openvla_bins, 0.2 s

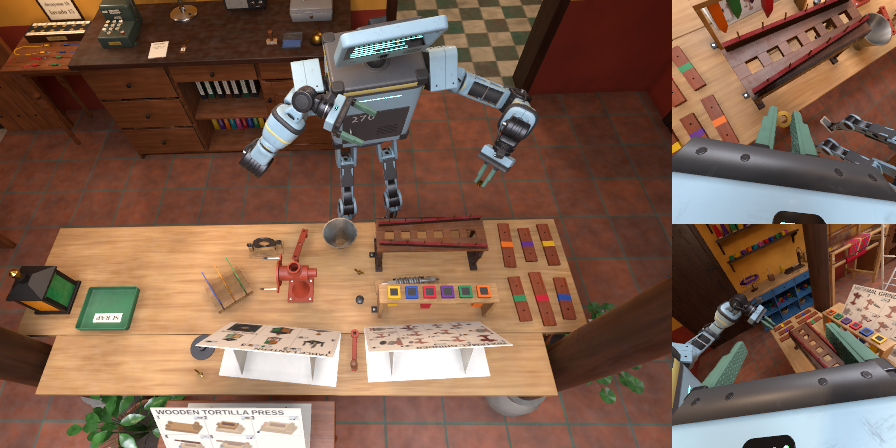R 94 -302 1222, 91 41 4, -36 85 -38, 110. L 524 -154 1417, -36 78 51, -71 -59 39, 19. Base. Camera 1454, -5 -51 -86

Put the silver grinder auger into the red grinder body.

128 128 128 128 128 128 255 128 128 128 128 128 128 1 132 101 140
